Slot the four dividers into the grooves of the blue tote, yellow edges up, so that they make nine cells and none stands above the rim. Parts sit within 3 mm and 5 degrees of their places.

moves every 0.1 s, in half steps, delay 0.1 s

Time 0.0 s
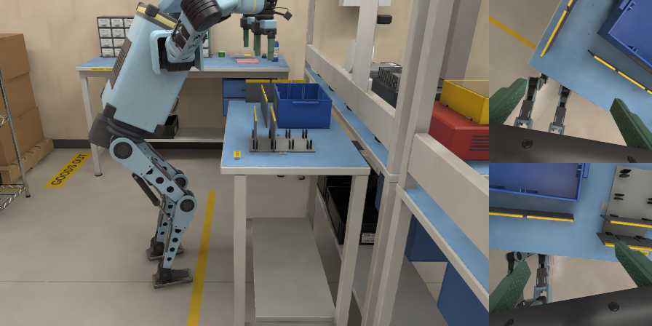C523 R518556621499600500534500406110e469512563 L509558699500600500534500406110e471522763

hold
B500501501
B501505502
B502511504
B504517506
B505521508
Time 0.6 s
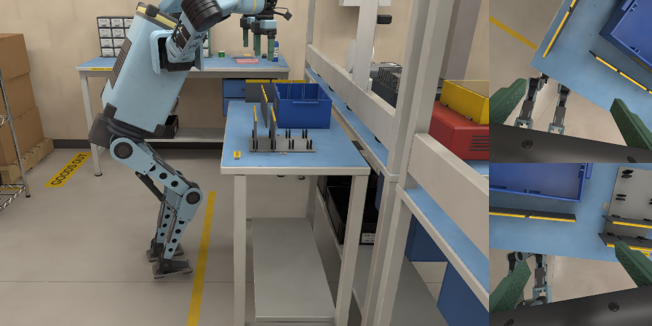C523 R518556623499600500535501406110e469512565 L508558701500600500534500406110e470522766

B505526510
B506529512
B506532513
B507534513
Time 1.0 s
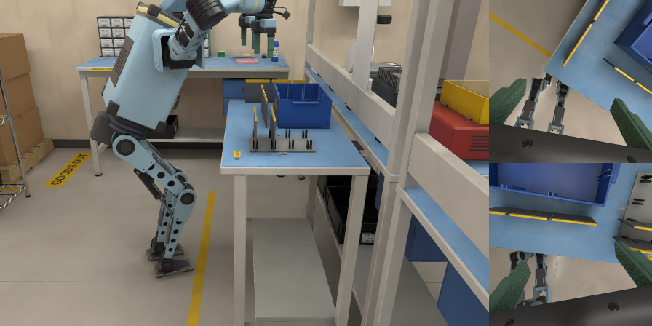C523 R518556637499600500537500407110e471512578 L506558715500600500537500407110e466522779

B507536514
B507537514
B507537514
B507536514
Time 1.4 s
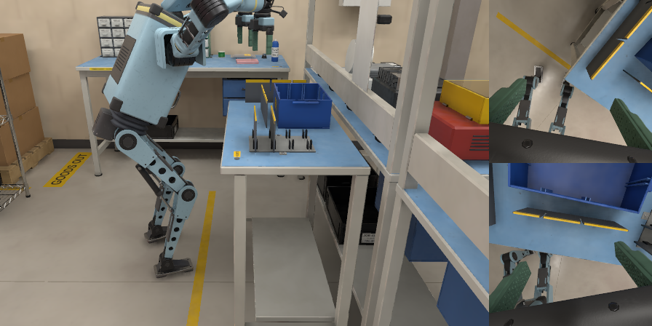C523 R518556658499600500541500409110e473512596 L502558735500600500541500409110e459522797

B507534514
B507531512
B506528511
B505524509
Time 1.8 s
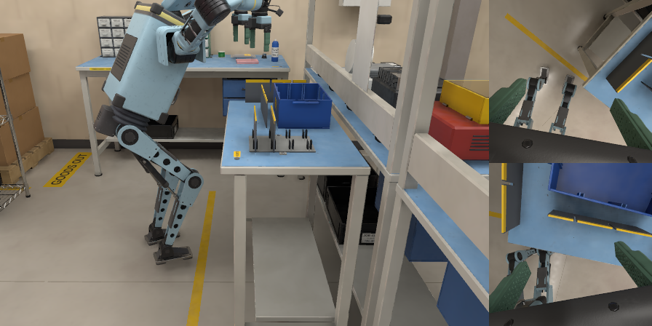C523 R516556678499600500545500411110e474512614 L497558754500600500544500410110e452522814

B504519508
B503514506
B502509504
hold
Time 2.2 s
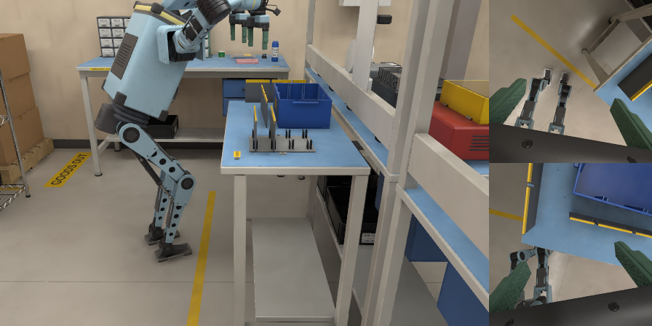C523 R515556689499600500547500412110e474512625 L494558765500600499547500412110e448522824

hold
hold
R507506505500504500460
R516512518500508500460
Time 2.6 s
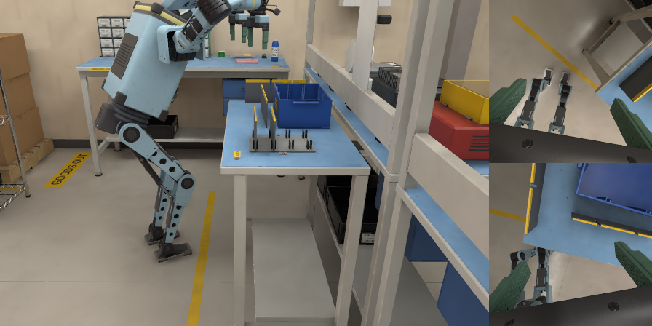C523 R515556690499600500547500412110e474512626 L494558766500600500547500412110e447522825

R529524533500516500460
R541536547500524500460
R554544559500530500461
R561550567500534500500
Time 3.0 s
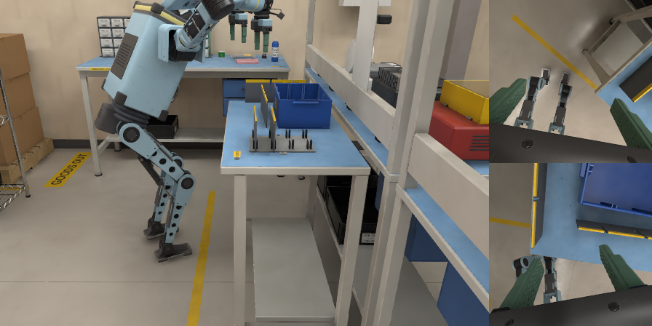C523 R520561696499600500537500407066e478508632 L494558766500600500547500412110e447522825

R562554568502534499500
R559556565502532499500e555498572
R550558554502528499500e554516556
R540562542502522499500e550532536
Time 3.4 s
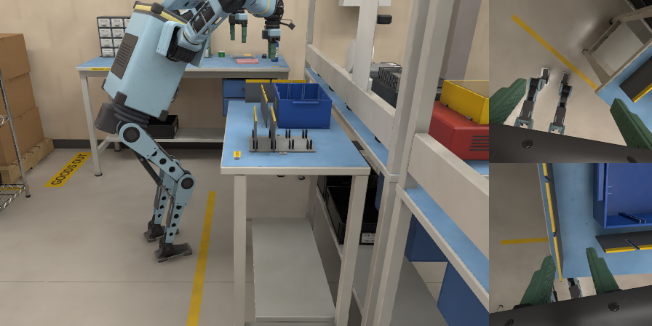C523 R533572710499600499513500401041e489503649 L494558766500600500547500412110e447522825

R524562527502514499500e541538517
R511558512502506499500
R504544505
R500530500
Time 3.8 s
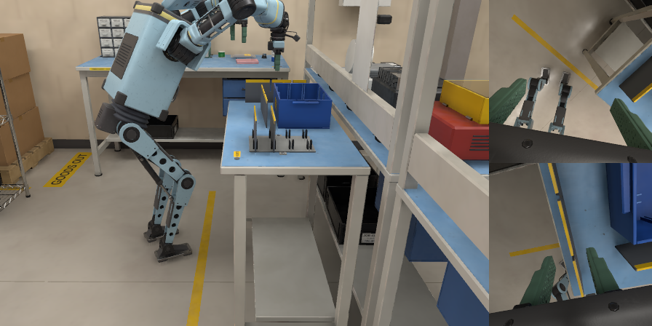C523 R539584717499600500502500400041e498510655 L494558766500600500547500412110e447522825

R500514500
R500506500
hold
hold
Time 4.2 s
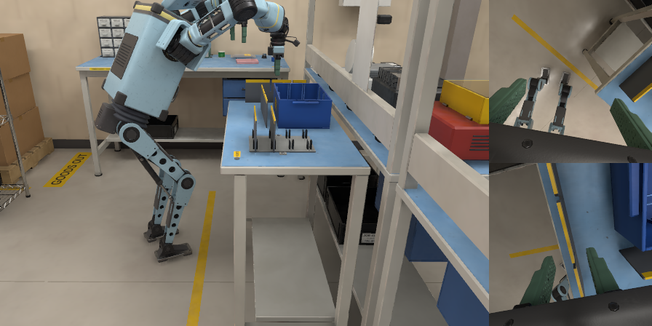C523 R539589717499600500501500400041e499511655 L494558766500600500547500412110e447522825

R500510500
R499524498
R499540498
R499552498
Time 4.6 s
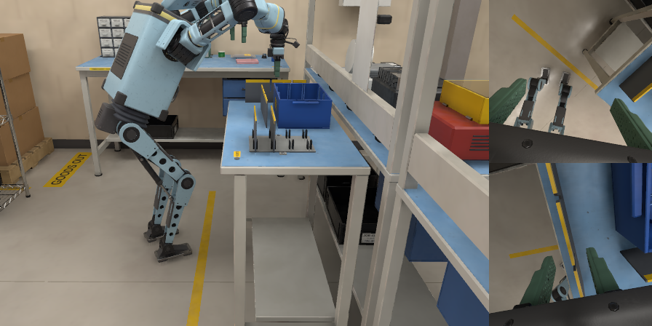C523 R539592717499600500501500400041e500512655 L494558766500600500547500412110e447522825

R499558498
R500556500
R500544500500502500500
R500530500
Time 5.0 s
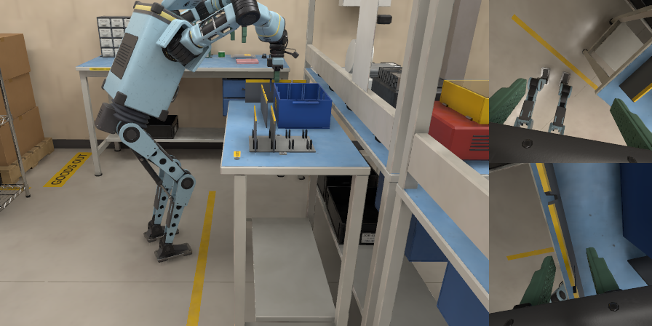C523 R538603716499600500501500400041e503516657 L494558766500600500547500412110e447522825

R500516500500500500500
hold
hold
hold
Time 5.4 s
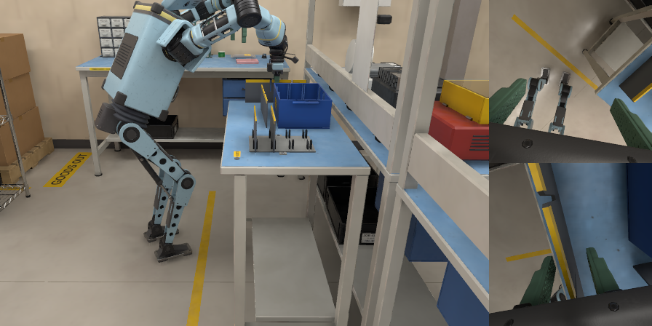C523 R538608716499600500501500400041e504517658 L494558766500600500547500412110e447522825

R500500500500500500460
hold
hold
hold
hold
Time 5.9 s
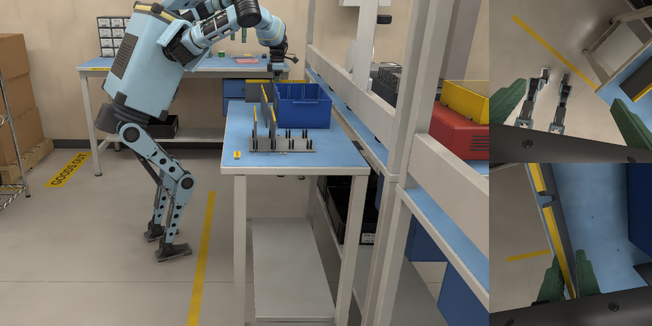C523 R538608716499600500501500400008e504517658 L494558766500600500547500412110e447522825

hold
R500492500
R500480500
R500456500
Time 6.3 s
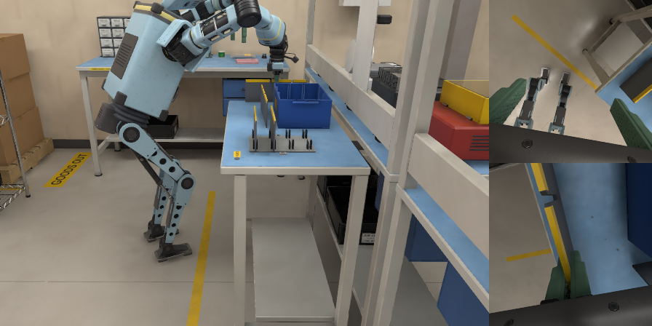C523 R538606716499600500501500400003e504517658 L494558766500600500547500412110e447522825

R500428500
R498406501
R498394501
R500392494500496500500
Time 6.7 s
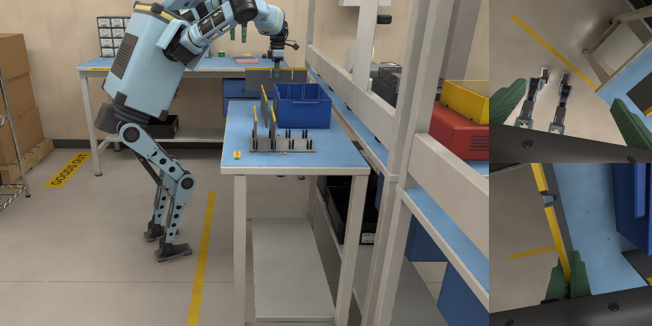C523 R538593716499600500501500400003e500512655 L494558766500600500547500412110e447522825

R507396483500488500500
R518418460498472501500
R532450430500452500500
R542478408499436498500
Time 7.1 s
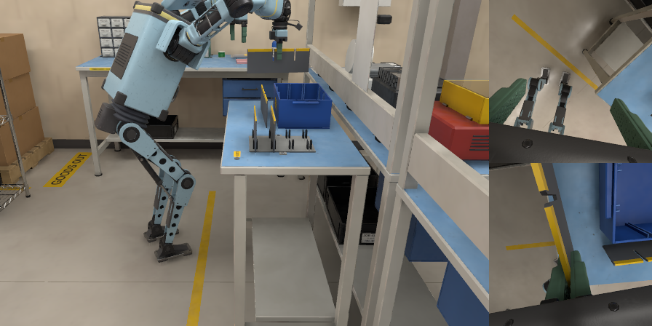C523 R540572713499600500511500401003e495508651 L494558766500600500547500412110e447522825

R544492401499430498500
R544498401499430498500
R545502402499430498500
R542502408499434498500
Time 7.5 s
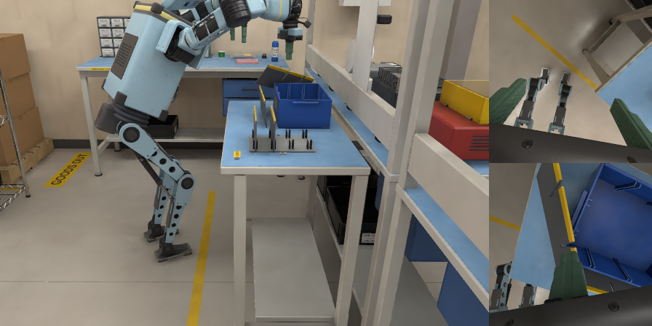C523 R550568690500600501562501422000e493516640 L494558766500600500547500412110e447522825

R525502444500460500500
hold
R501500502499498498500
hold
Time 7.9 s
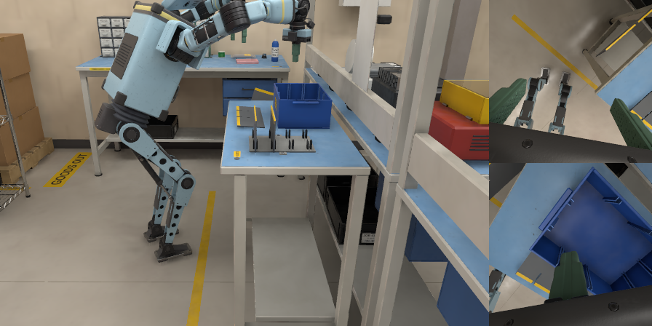C523 R555569680500600502579501439000e492521635 L494558766500600500547500412110e447522825

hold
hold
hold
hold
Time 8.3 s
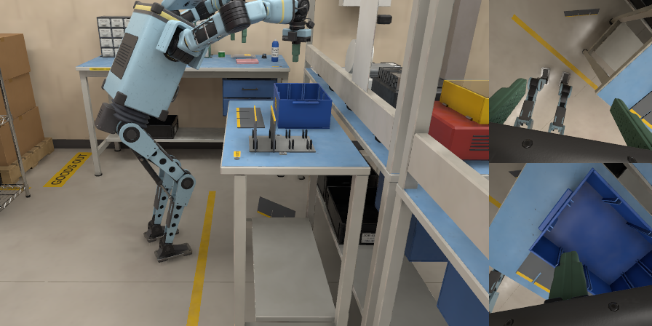C523 R555569680500600502579501439000e492521635 L494558766500600500547500412110e447522825

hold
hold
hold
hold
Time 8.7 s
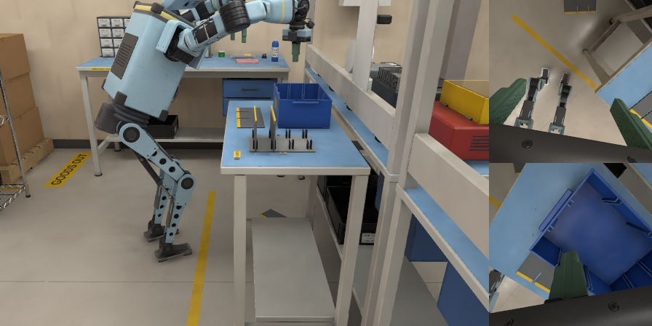C523 R555569680500600501579501439000e492521635 L494558766500600500547500412110e447522825

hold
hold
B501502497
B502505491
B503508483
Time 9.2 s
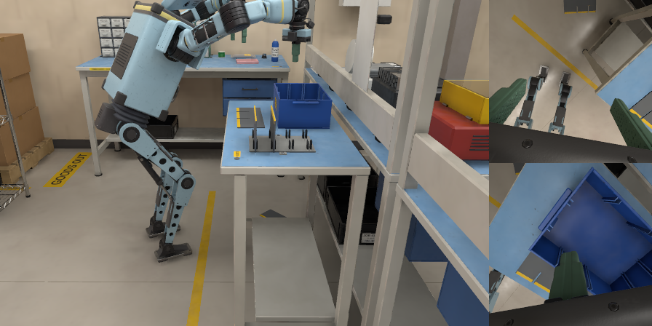C523 R555569680500600502579501439000e492521635 L494558766500600500546500411110e447522825

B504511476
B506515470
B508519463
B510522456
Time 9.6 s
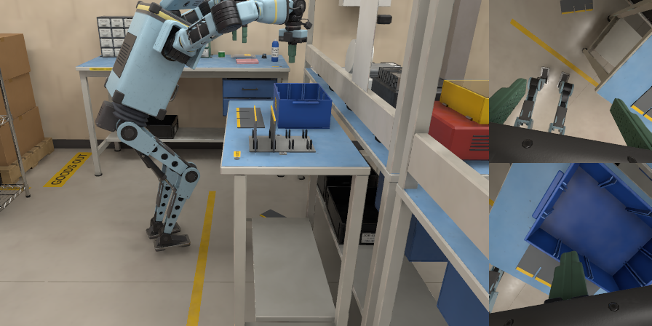C523 R550569674500600502575501434000e485521634 L495558764500600500541500409110e453522826

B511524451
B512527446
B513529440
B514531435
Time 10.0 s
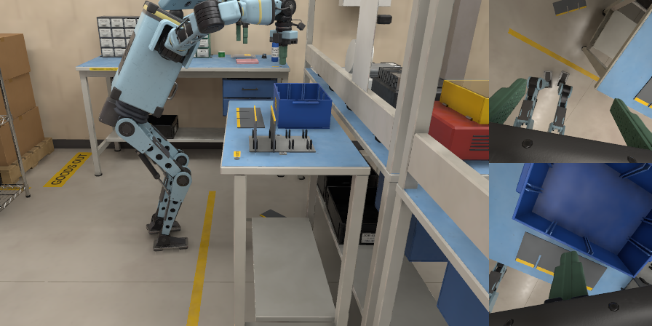C523 R538569661501600502563501422000e469521632 L499558759499600500525500403110e465522827

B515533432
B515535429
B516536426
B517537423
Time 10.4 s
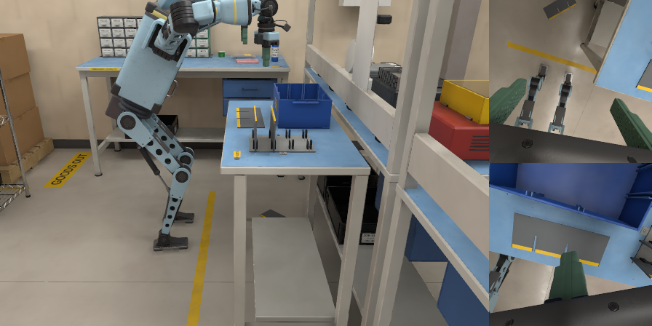C523 R520569649501600501546501411000e447521634 L501558752499600500504500400110e482522826

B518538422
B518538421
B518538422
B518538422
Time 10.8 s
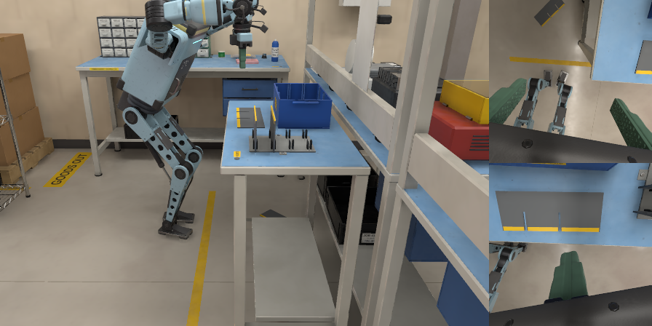C523 R496569639501600501524501403000e422521642 L503558744499600500481500402110e501522820

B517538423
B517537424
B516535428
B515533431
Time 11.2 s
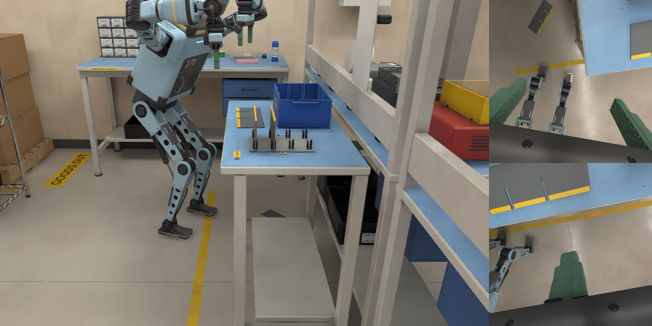C523 R472569636502600501501501400000e400521655 L502558736499600500459500409110e518522810

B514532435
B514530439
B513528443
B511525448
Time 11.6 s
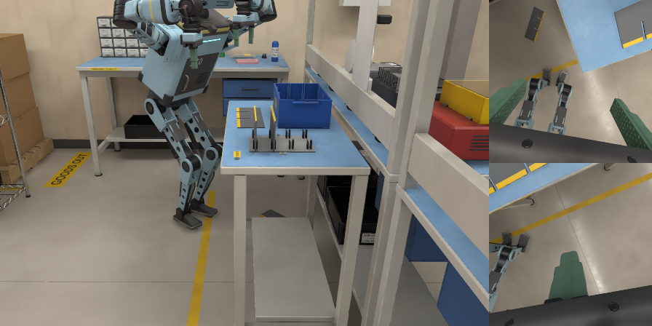C523 R451569637502600500482501402000e384521670 L500558730500600500442500418110e530522799

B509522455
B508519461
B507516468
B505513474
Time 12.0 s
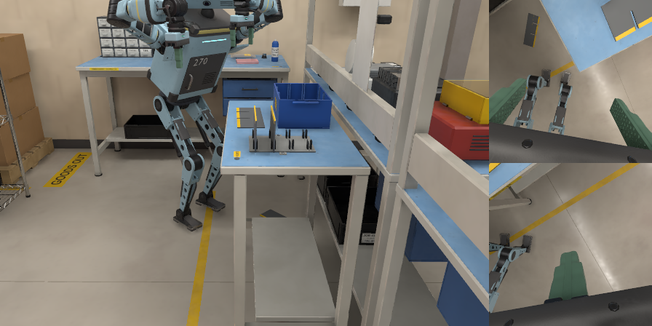C523 R437569640502600500469501405000e375521682 L498558725500600500432500427110e538522790

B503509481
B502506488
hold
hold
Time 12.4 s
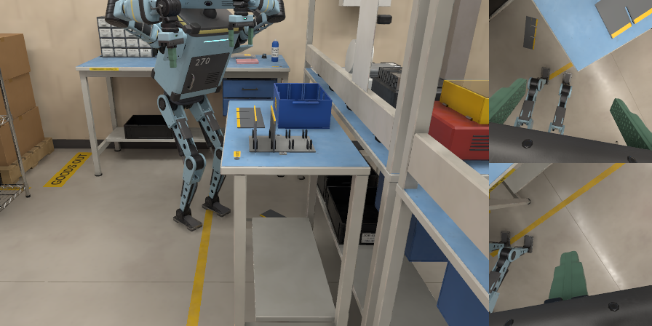C523 R432569641502600500464501407000e371521688 L497558724500600500428500430110e540522785

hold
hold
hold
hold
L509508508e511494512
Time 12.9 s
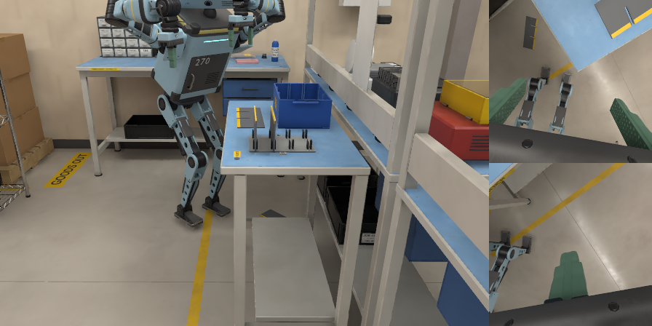C523 R432569641502600500464501407000e371521688 L497558724500600500429500430110e540522785

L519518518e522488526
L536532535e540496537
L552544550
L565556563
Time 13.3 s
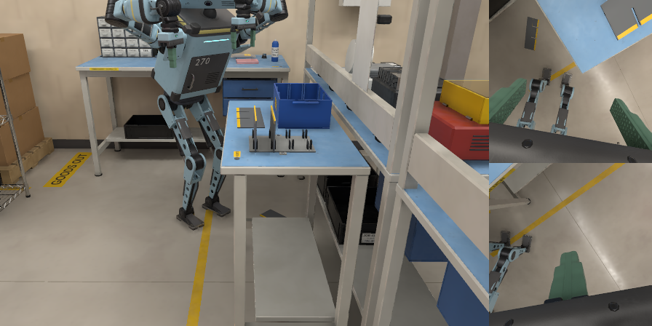C523 R432569641502600500464501407000e371521688 L501562728500600500429500430110e545521790

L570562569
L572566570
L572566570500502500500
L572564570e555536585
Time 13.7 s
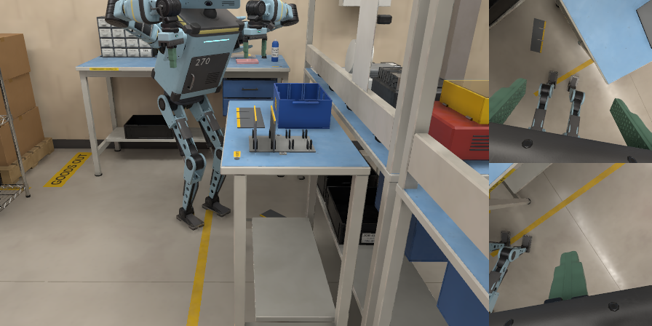C523 R432569641502600500464501407000e371521688 L516575742499600500429499430110e561529805

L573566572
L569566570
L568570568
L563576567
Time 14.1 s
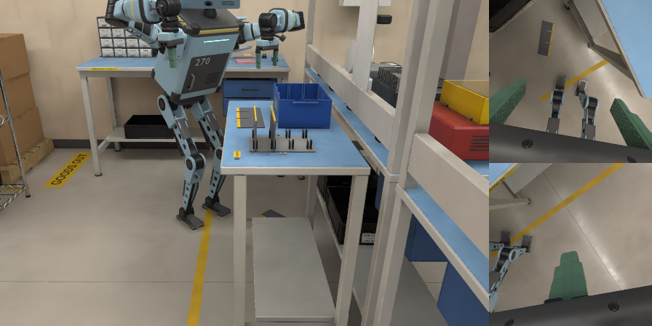C523 R432569641502600500464501407000e371521688 L531589758499600499428499431110e572538824

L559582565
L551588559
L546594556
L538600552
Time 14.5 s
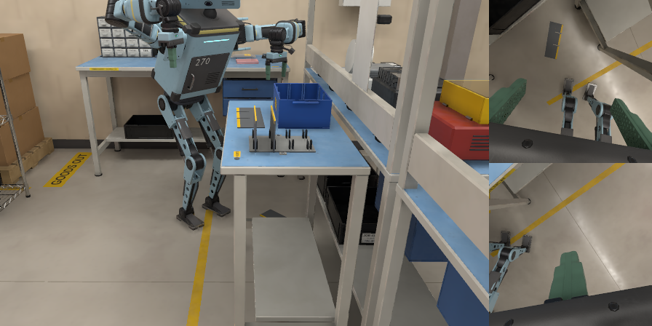C523 R432569641502600500464501407000e371521688 L544607771499600500428499431110e576550842

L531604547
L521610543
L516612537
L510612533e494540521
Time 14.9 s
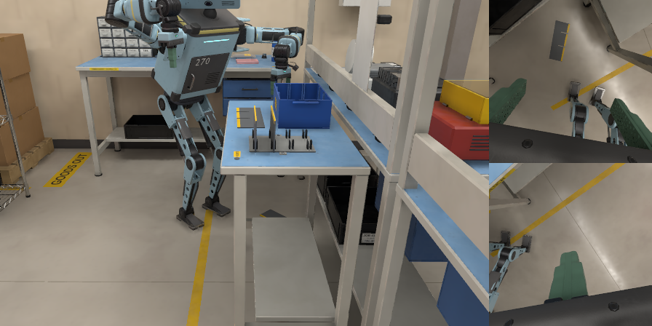C523 R432569641502600500464501407000e371521688 L550629782499600500428499431110e576561854

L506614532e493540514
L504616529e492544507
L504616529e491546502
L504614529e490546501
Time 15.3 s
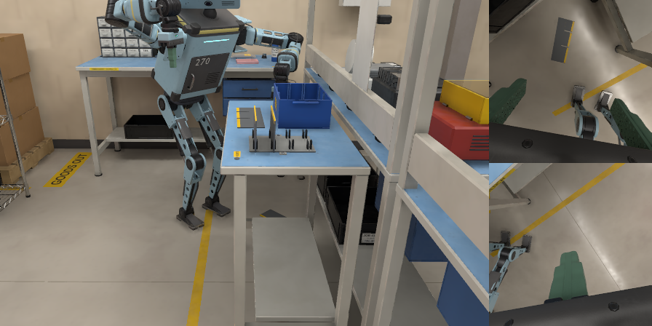C523 R432569641502600500464501407000e371521688 L552654789499600500428499431110e575570857

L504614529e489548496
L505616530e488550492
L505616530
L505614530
